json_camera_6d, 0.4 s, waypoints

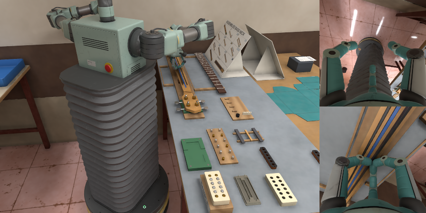R 112 -248 1582, 11 84 52, -99 14 -2, 2, tips 0 -11 133, 6 5 132, -5 5 133. L -344 -414 1606, 3 84 54, 67 -42 61, 80, tips 0 48 147, 42 -24 146, -41 -24 146. Base. Camera 709, -2 -84 -55
{"right": {"position": [0.112, -0.248, 1.582], "rotation": [0.090, 0.515, -0.852, -0.989, 0.144, -0.017], "gripper": 0.002, "thumb": [0.000, -0.011, 0.133], "index": [0.006, 0.005, 0.132], "middle": [-0.005, 0.005, 0.133]}, "left": {"position": [-0.344, -0.414, 1.606], "rotation": [-0.737, -0.348, 0.579, 0.675, -0.419, 0.608], "gripper": 0.080, "thumb": [0.000, 0.048, 0.147], "index": [0.042, -0.024, 0.146], "middle": [-0.041, -0.024, 0.146]}, "base": [0.000, 0.000, 0.000]}

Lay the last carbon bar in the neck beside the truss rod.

{"right": {"position": [0.110, -0.246, 1.583], "rotation": [0.091, 0.515, -0.853, -0.993, 0.114, -0.038], "gripper": 0.000, "thumb": [0.000, -0.003, 0.128], "index": [-0.001, -0.001, 0.125], "middle": [0.003, -0.002, 0.125]}, "left": {"position": [-0.344, -0.414, 1.606], "rotation": [-0.737, -0.350, 0.578, 0.675, -0.418, 0.608], "gripper": 0.080, "thumb": [0.000, 0.048, 0.147], "index": [0.042, -0.024, 0.146], "middle": [-0.042, -0.024, 0.146]}, "base": [0.000, 0.000, 0.000]}
